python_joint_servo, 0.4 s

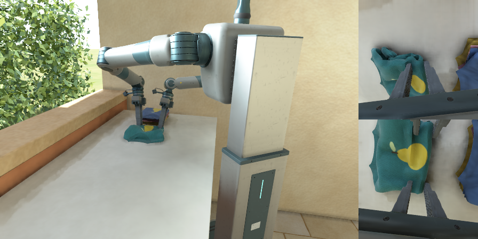R joints 65 3 -89 81 -99 71 19, 504 172 837, -21 30 -93, 79 -50 -34, 30. L joints 81 35 -111 80 100 -81 -78, 573 284 837, -36 6 -93, 79 -50 -34, 30. Torso joints 788. Base. Camera -782 640 1339, 86 -39 -32, -41 -91 3
right.servo_j([1.129, 0.051, -1.556, 1.408, -1.723, 1.240, 0.328])
right.gripper.move(0.030)
left.servo_j([1.420, 0.611, -1.944, 1.388, 1.745, -1.407, -1.368])
left.gripper.move(0.030)
torso.move(0.788)
base.move(0.000, 0.000, 0.000)

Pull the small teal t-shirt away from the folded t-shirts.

right.servo_j([1.154, 0.049, -1.568, 1.421, -1.746, 1.257, 0.355])
left.servo_j([1.432, 0.628, -1.931, 1.419, 1.729, -1.375, -1.357])
base.move(0.000, 0.000, 0.001)
